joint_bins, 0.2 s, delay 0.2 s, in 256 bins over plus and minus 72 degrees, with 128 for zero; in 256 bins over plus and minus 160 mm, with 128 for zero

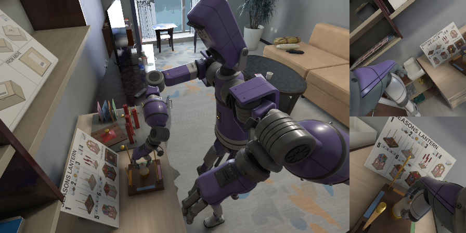R joints 99 2 -113 90 49 -76 110, 471 87 110, -1 0 -100, 99 -15 0, 30, tips 16 26 124, 24 71 125, 6 71 125, -10 43 56. L joints 86 107 -39 103 103 -86 2, 300 500 463, 0 0 -100, -100 0 0, 96, tips 15 12 123, 21 -106 124, 4 -106 125, -13 -107 122. Torso joints 518. Base. Camera 414 689 893, -15 -76 -63, -97 23 -4

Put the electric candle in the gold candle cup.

127 128 127 127 127 128 128 42 128 128 128 128 128 128 128 128 128 128 128 128 128 128 128 128 128 128 128 255 128 128 128 128 128 128 128 128 128 128 128 128 128 128 128 128
